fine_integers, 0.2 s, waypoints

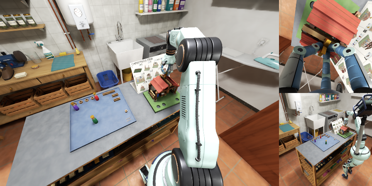R 477 -314 256, -9 1 -100, 99 -10 -9, 6, tips 0 -15 147, 7 6 145, -6 6 145. Base. Camera 41 171 684, 60 -33 -73, -48 -87 0
47684,-31365,25617,-22764,-20671,862,624,0,-1490,14739,741,645,14517,-579,642,14534,0,0,0

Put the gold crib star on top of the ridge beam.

47685,-31365,25017,-22766,-20673,860,0,0,-562,14270,245,130,14211,10,8,14142,-1,6,0
